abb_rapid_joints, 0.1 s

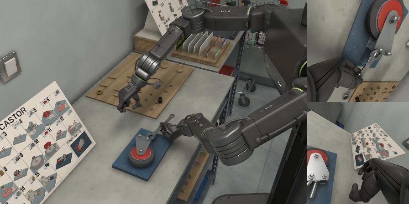R joints 82 30 -101 81 61 -42 40, 625 -82 141, 0 0 -100, 90 43 0, 15, tips 14 20 91, 14 59 91, 5 36 62, -9 34 56, -18 33 50. L joints 68 21 -116 97 2 -32 -101, 495 -75 66, 60 -80 -5, -1 -7 100, 0, tips 12 -35 104, 20 -47 106, 5 -48 105, -9 -36 48, -18 -35 43. Torso joints 839. Base. Camera 580 904 938, -4 -79 -61, -100 5 0
T_ROB_R: MoveAbsJ [81.8,29.9,-101.4,81.0,60.9,-42.2,40.4], vmax, fine, tool0;
T_ROB_R: g_MoveTo 15.0;
T_ROB_R: Set_thumb [14.2,19.9,90.7];
T_ROB_R: Set_index [14.0,58.7,91.5];
T_ROB_R: Set_middle [5.1,36.2,62.0];
T_ROB_R: Set_ring [-8.8,33.5,55.5];
T_ROB_R: Set_little [-18.1,32.6,49.9];
T_ROB_L: MoveAbsJ [68.3,21.2,-116.4,96.8,1.7,-32.3,-101.5], vmax, fine, tool0;
T_ROB_L: g_MoveTo 0.2;
T_ROB_L: Set_thumb [12.4,-34.8,103.7];
T_ROB_L: Set_index [19.8,-47.3,105.6];
T_ROB_L: Set_middle [5.3,-47.7,105.0];
T_ROB_L: Set_ring [-8.8,-35.9,47.8];
T_ROB_L: Set_little [-18.2,-34.7,43.1];
Set_torso [839.3];
Set_base [0.0,0.0,0.0];

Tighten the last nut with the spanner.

T_ROB_R: g_MoveTo 15.1;
T_ROB_R: Set_thumb [13.4,20.1,90.5];
T_ROB_R: Set_index [14.0,58.9,91.5];
T_ROB_R: Set_middle [5.2,36.2,62.1];
T_ROB_R: Set_ring [-8.8,33.6,55.5];
T_ROB_R: Set_little [-17.9,32.6,50.0];
T_ROB_L: MoveAbsJ [68.9,21.1,-116.9,96.4,2.4,-31.2,-101.9], vmax, fine, tool0;
T_ROB_L: g_MoveTo 0.5;
T_ROB_L: Set_thumb [12.6,-40.0,101.9];
T_ROB_L: Set_index [19.0,-43.1,104.3];
T_ROB_L: Set_middle [5.1,-44.5,103.7];
T_ROB_L: Set_ring [-8.9,-36.0,47.8];
T_ROB_L: Set_little [-17.7,-34.2,43.4];
Set_base [-0.1,0.1,0.0];
